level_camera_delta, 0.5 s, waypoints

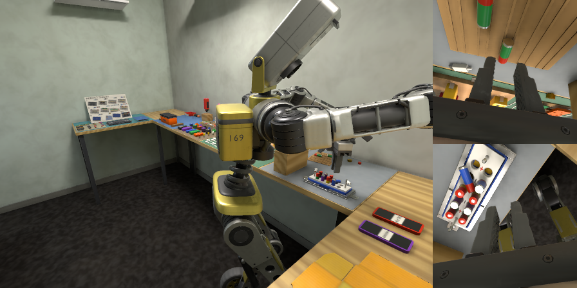R 449 378 745, 1 100 0, -16 0 -99, 16. L 579 448 1117, -35 87 36, -72 0 -69, 24. Base. Camera 498, -1 33 94, 100 4 0

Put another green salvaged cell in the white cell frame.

R500500500 L499528502500500499500 B500500500
